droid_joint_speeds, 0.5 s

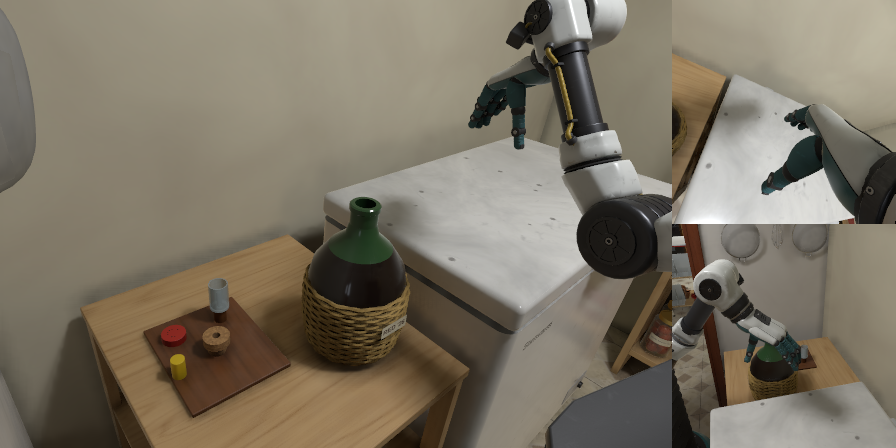R joints 53 -3 91 -4 -106 1, 609 -214 380, -1 0 -100, 100 -3 -1, 96, tips 15 -12 123, 21 106 124, 4 106 125, -13 107 122, -28 104 102. Torso joints 348. Base. Camera 28 377 608, 78 -39 -49, -41 -91 7

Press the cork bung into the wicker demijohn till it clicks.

[-0.01, 0.02, 0.00, 0.02, 0.01, 0.00, 0.00, 0.000, 0.000, 0.000, 0.000, 0.000, 0.000, 0.000, 0.000, 0.000, 0.000, 0.000, 0.000, 0.000, 0.000, 0.000, 0.000, 0.000, 0.000, 0.000]
